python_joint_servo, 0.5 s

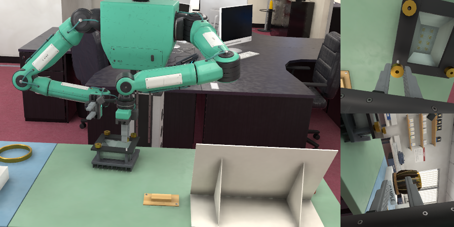R joints 11 48 -99 130 -85 -95 9, 301 -171 125, 100 0 0, 0 0 100, 30. L joints 80 24 -96 98 -101 81 165, 547 44 140, -1 0 -100, -100 1 1, 23. Torso joints 780. Base. Camera 2004 375 805, -93 -11 -35, -13 99 4
right.servo_j([0.199, 0.832, -1.729, 2.267, -1.477, -1.662, 0.150])
right.gripper.move(0.030)
left.servo_j([1.388, 0.418, -1.679, 1.718, -1.761, 1.418, 2.884])
left.gripper.move(0.023)
torso.move(0.780)
base.move(0.000, 0.000, 0.000)

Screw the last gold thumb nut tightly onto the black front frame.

left.servo_j([1.362, 0.421, -1.694, 1.718, -1.796, 1.396, 2.897])
left.gripper.move(0.000)
